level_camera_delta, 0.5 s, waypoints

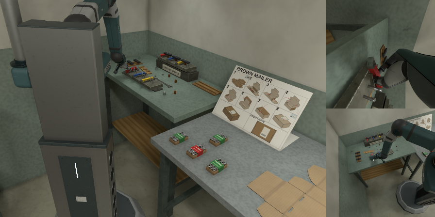R -205 631 1631, 60 67 44, -58 -2 81, 2, tips 15 35 125, 16 61 125, 7 45 63. Base. Camera 1536, 2 50 87, 100 -4 0

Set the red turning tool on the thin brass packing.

R507503506502500499498t502517494i502484494m500500500 B500500500
